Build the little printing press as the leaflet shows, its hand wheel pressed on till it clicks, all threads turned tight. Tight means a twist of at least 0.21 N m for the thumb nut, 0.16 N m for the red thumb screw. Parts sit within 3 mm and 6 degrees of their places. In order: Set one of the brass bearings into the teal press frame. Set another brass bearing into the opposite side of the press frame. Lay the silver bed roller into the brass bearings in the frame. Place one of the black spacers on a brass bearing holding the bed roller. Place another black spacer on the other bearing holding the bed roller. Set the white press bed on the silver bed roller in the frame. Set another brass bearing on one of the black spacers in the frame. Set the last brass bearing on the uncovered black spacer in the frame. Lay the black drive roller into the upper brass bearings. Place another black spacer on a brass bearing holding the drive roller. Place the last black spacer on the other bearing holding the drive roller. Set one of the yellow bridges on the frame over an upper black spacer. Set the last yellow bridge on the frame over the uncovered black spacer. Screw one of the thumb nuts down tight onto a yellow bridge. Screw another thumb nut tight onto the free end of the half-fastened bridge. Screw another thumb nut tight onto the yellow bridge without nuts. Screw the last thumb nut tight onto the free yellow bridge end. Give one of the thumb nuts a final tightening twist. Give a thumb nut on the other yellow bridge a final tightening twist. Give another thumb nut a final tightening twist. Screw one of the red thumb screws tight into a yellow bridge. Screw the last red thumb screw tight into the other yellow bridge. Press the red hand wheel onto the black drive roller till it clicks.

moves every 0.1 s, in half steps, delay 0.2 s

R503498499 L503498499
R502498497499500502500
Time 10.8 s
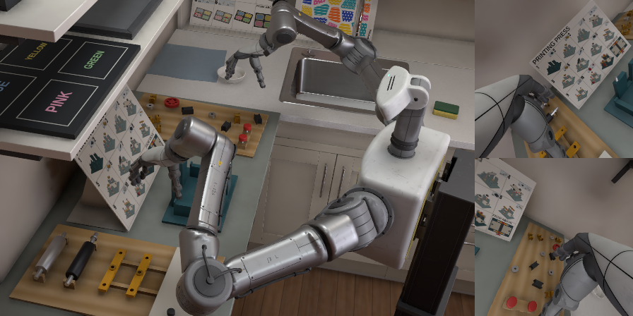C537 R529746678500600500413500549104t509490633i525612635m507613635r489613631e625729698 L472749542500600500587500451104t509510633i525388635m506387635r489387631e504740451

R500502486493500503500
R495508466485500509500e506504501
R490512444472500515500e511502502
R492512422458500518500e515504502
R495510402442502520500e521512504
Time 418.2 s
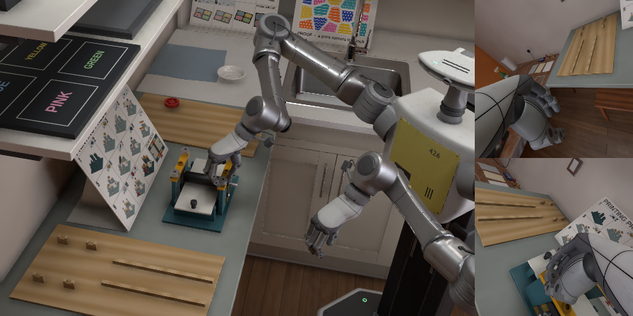C537 R513777584501600500402501480018t516535634i527570635m506569634r489544563e548705680 L575766512500600500585500553030t515472634i525426635m507427635r489426631e645730451

R499496502503622502500t501518494i498492498m500496499r500501499
R501496503504620500500t501521493r500502499e477480379
R502496501506614499500t501522492m500496498e496454386
R501496503504588500500t501521493i499492497e509446407
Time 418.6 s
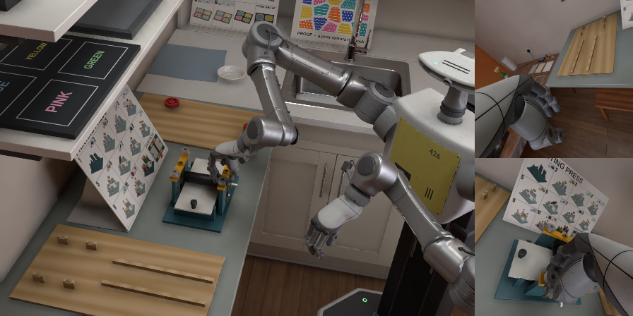C537 R513777584500600499423501564019t516533634i525569635m506568634r489546561e539702657 L575767512499600501585500553030t515472634i525426635m507427635r489426631e645730451

R502496504503560499500t501519493m501496498e515452431
R502498504501546498500t501519494e524446432
R502498504501544498500t501520493e545416406
R502496504500546500500t501521493e559412391
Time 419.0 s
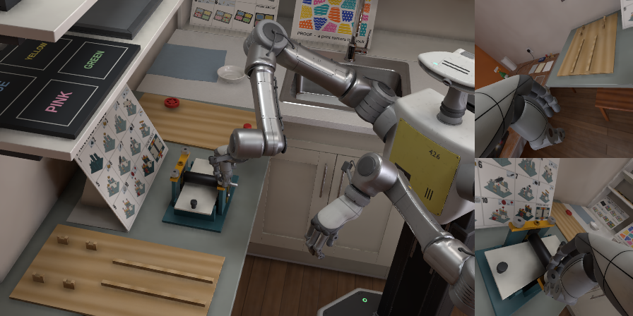C537 R513777584500600500471500596019t516534633i526569635m506569634r489547560e540692639 L575767512500600501585500553030t515472634i525426635m507427635r489426631e645730451

R501494506502544501500t501521493e554438399
R501494506500538500500t501519494i498492498e540466417
R501494506500516500500t500509497i499496499m500498499e527480446
R501494506500488500500t500499500i500500499m500499500
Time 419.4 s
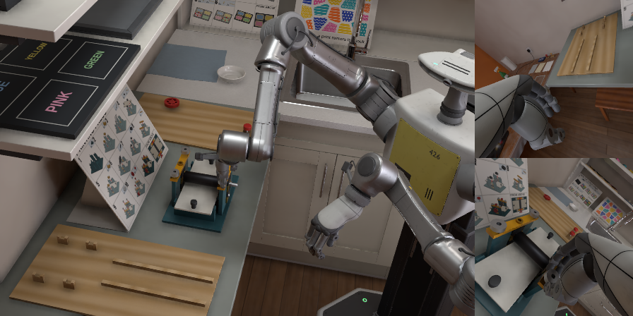C537 R513777584500600501502499600019t516534633i526569635m507569634r489547560e551676620 L576767511500600501585500553030t515472634i525426635m507427635r489426631e645730451

R501496506500480500500i500501500m500501500
R502496504
Rt500502500i500502501m500502500
Rt500501499i500502500m500502500
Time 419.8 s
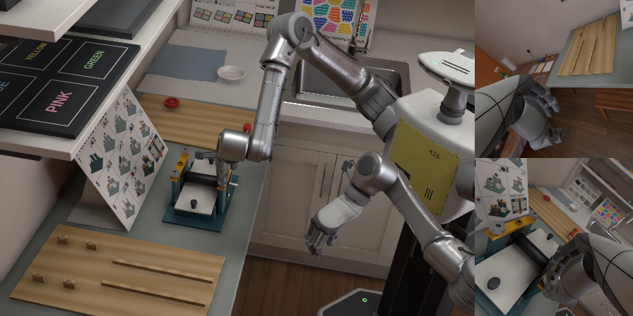C537 R513776584499600501498499600024t515530634i526569635m507569634r489547560e555672615 L575766512499600501585500553030t515472634i525426635m507427635r489426631e645730451

Ri500502500m500502500
R503498502498498499500
R503500502499468497500e491506522
R503502499501422498500e468524581
